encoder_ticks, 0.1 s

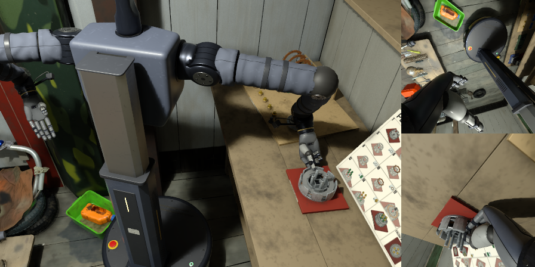R joints 21 90 -75 97 67 -85 1, 91 -610 847, -92 -38 -6, 11 -11 -99, 0, tips 15 37 124, 17 52 126, 6 45 63, -10 42 56, -22 41 51. L joints 75 122 -126 118 106 -81 37, 11 376 912, -63 -77 -9, -1 -11 99, 96, tips 15 12 123, 21 -106 124, 4 -106 125, -13 -107 122, -28 -104 102. Torso joints 733. Base. Camera -802 -437 1798, 70 19 -69, 25 -97 -1
2282,3070,1200,3148,2814,1075,2057,0,15,37,124,17,52,126,6,45,63,-10,42,56,-22,41,51,2903,3438,611,3392,3249,1125,2468,96,15,12,123,21,-106,124,4,-106,125,-13,-107,122,-28,-104,102,733,0,0,2048

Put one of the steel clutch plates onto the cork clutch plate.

2282,3070,1200,3150,2814,1075,2058,0,15,33,124,15,60,126,6,44,64,-10,42,57,-21,41,51,2903,3438,611,3391,3249,1125,2467,96,15,12,123,21,-106,124,4,-106,125,-13,-107,122,-28,-104,102,733,0,0,2048
